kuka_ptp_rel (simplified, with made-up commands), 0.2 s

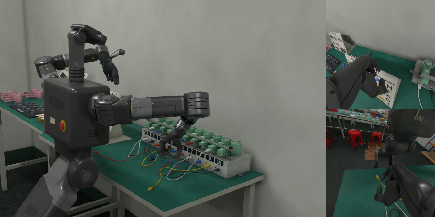R joints 102 46 -118 104 -53 94 88, 299 -252 124, -20 -36 -91, -87 50 0, 11, tips 17 28 106, 17 66 108, 6 44 74, -10 40 66, -21 39 60. L joints 137 75 -117 106 -103 83 -97, 473 427 321, 14 -26 -96, -65 -75 10, 13, tips 17 -27 107, 17 -67 108, 7 -43 74, -10 -40 66, -22 -40 59. Torso joints 298. Base. Camera -778 -1542 776, 61 76 -25, 78 -62 1

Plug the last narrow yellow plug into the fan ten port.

R: PTP_REL {A1 -0.48, A2 1.24, A3 -0.19, A4 0.98, A5 0.50, A6 -2.18, A7 2.56}
R: GRIP(11.0)
L: GRIP(13.5)
